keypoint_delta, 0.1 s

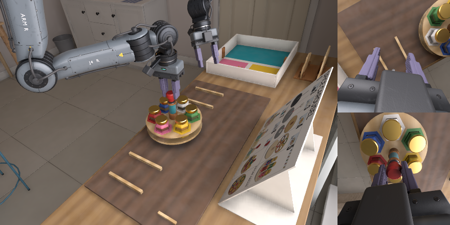R -41 465 698, 0 100 0, 88 0 -47, 32. L 111 450 871, 12 91 -41, -96 0 -29, 56. Base. Camera 1402, -6 62 79, 99 10 0

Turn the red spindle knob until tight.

R498500500523500508476500492 L499500500 B500500500
